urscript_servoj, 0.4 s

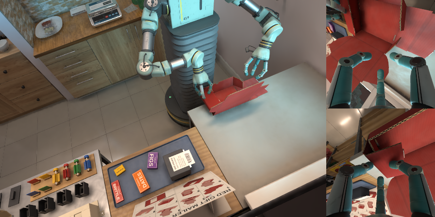R joints 62 31 -87 121 73 -109 87, 472 -98 881, 43 3 -90, 73 58 37, 42, tips 0 -28 147, 27 15 146, -24 14 147. L joints 37 43 -33 114 95 -96 29, 513 177 958, 34 -48 -81, -60 55 -58, 49, tips 0 33 146, 28 -16 147, -28 -16 147. Torso joints 425. Base. Camera 1108 -426 1802, -57 6 -82, 32 93 -16
servoj([1.0895, 0.5488, -1.5196, 2.1073, 1.2769, -1.8964, 1.5220]) # right
rq_move(179) # right
set_thumb([0.000, -0.028, 0.147]) # right
set_index([0.027, 0.015, 0.146]) # right
set_middle([-0.024, 0.014, 0.147]) # right
servoj([0.6530, 0.7499, -0.5697, 1.9851, 1.6661, -1.6731, 0.5145]) # left
rq_move(167) # left
set_thumb([0.000, 0.033, 0.146]) # left
set_index([0.028, -0.016, 0.147]) # left
set_middle([-0.028, -0.016, 0.147]) # left
set_torso([0.425])
set_base([0.000, 0.000, 0.0000])

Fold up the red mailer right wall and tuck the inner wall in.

servoj([1.2349, 0.4016, -1.4718, 1.6306, 1.8268, -1.8706, 1.2246]) # right
rq_move(180) # right
set_thumb([0.000, -0.028, 0.146]) # right
set_index([0.026, 0.015, 0.146]) # right
set_middle([-0.025, 0.014, 0.147]) # right
servoj([0.6525, 0.7508, -0.5694, 1.9870, 1.6664, -1.6730, 0.5152]) # left
set_middle([-0.029, -0.016, 0.147]) # left
set_base([0.000, 0.000, 0.0002])
